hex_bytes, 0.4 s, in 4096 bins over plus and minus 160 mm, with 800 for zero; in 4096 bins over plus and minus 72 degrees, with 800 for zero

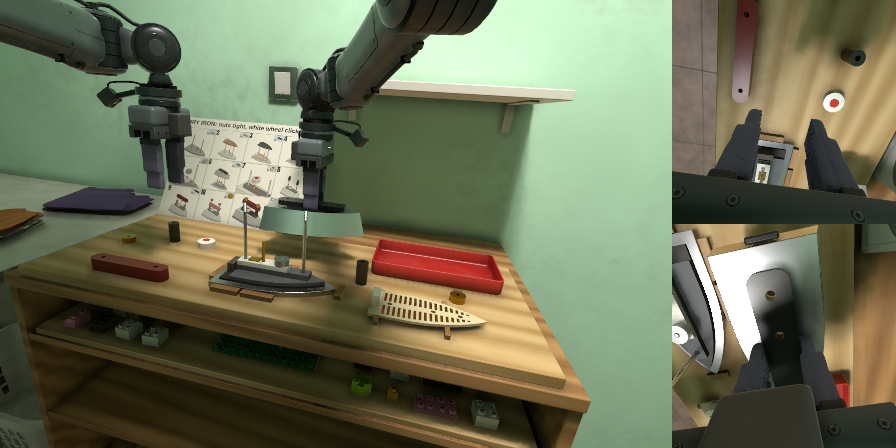R -33 181 690, 0 100 0, 24 0 97, 31. L -294 141 622, 0 100 0, 24 0 97, 42. Base. Camera 321, 2 31 95, 100 -7 0

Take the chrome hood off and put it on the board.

7FC80A888800800800FD18008008008008008008DE800800800
